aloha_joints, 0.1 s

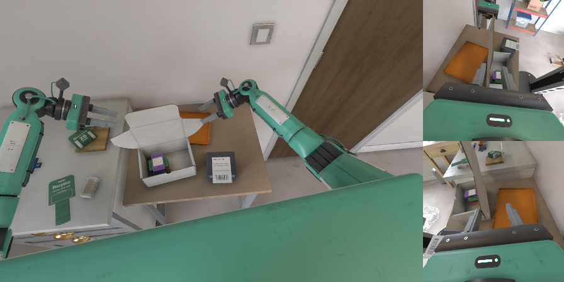R joints 36 22 -36 66 -83 70 -83, 661 -87 191, 2 88 -47, 100 -2 1, 58. L joints 30 35 -20 85 -83 87 -72, 609 229 303, -1 -84 -54, -100 2 -1, 36. Torso joints 880. Base. Head -11 57. Camera 125 -13 836, 53 -11 -84, -20 -98 0
[0.520, 0.617, -0.344, 1.490, -1.452, 1.516, -1.256, 0.33, 0.623, 0.382, -0.634, 1.144, -1.441, 1.213, -1.444, 0.52, 0.880, 0.000, 0.000, 0.000, -0.201, 1.001]

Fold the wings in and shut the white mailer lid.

[0.499, 0.615, -0.314, 1.512, -1.471, 1.504, -1.227, 0.33, 0.668, 0.353, -0.644, 1.068, -1.433, 1.251, -1.493, 0.52, 0.880, 0.000, 0.000, 0.000, -0.200, 1.001]
